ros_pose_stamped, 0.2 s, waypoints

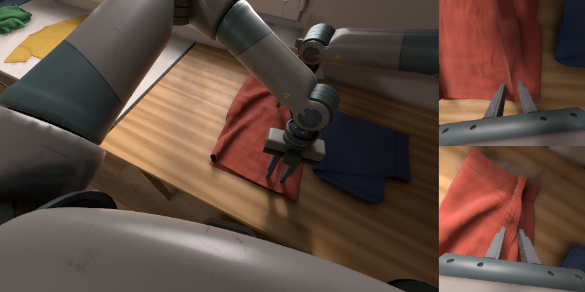R 657 -100 21, 17 2 -98, 12 -99 0, 32. L 357 -96 19, -16 1 -99, -6 -100 -1, 31. Base. Camera 121 16 536, 49 13 -86, 25 -97 0
right_pose: {position: {x: 0.6569, y: -0.1004, z: 0.0211}, orientation: {x: -0.994, y: -0.059, z: -0.088, w: 0.005}}
right_gripper: {position: 0.0316}
left_pose: {position: {x: 0.3572, y: -0.0964, z: 0.0193}, orientation: {x: -0.996, y: 0.028, z: 0.080, w: 0.005}}
left_gripper: {position: 0.0310}
base: {forward: 0.0000, left: 0.0000, turn_left: 0.000}

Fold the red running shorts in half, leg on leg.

right_pose: {position: {x: 0.6571, y: -0.1002, z: 0.0208}, orientation: {x: -0.994, y: -0.060, z: -0.089, w: 0.004}}
right_gripper: {position: 0.0286}
left_pose: {position: {x: 0.3571, y: -0.0969, z: 0.0192}, orientation: {x: -0.997, y: 0.028, z: 0.079, w: 0.003}}
left_gripper: {position: 0.0309}
base: {forward: 0.0000, left: 0.0005, turn_left: 0.000}
